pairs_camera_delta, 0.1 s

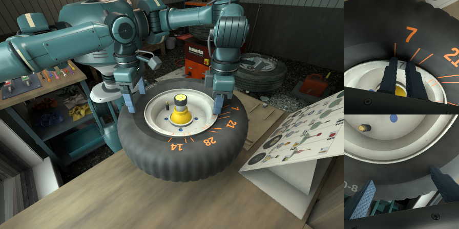R -111 -50 521, 6 75 66, -18 66 -73, 90. L 137 -21 485, 5 75 66, -18 66 -73, 15. Base. Camera 526, -6 -75 -66

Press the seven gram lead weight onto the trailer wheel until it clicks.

R: position x=+0 y=+0 z=+1 | L: position x=+1 y=-1 z=-1 rotation rx=+0.0 ry=+0.0 rz=-0.1 grip=+14 | base forward=+0 left=+0 turn_left=+0.0
